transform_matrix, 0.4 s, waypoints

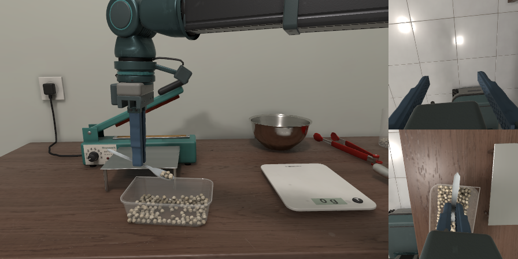R 628 -438 113, 3 0 -100, -12 -99 0, 6. L 794 170 112, 0 0 -100, 0 -100 0, 80. Camera 528 12 277, 0 -97 -24, -100 1 -2
right matrix: 0.992 -0.120 0.034 0.628 -0.120 -0.993 -0.004 -0.438 0.034 0.000 -0.999 0.113; gripper: 0.006
left matrix: 1.000 0.000 0.001 0.794 0.000 -1.000 0.001 0.170 0.001 -0.001 -1.000 0.112; gripper: 0.080

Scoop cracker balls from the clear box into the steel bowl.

right matrix: 0.982 -0.111 0.155 0.622 -0.110 -0.994 -0.017 -0.437 0.156 0.000 -0.988 0.115; gripper: 0.000
left matrix: 1.000 0.000 0.002 0.794 0.000 -1.000 0.001 0.170 0.002 -0.001 -1.000 0.113
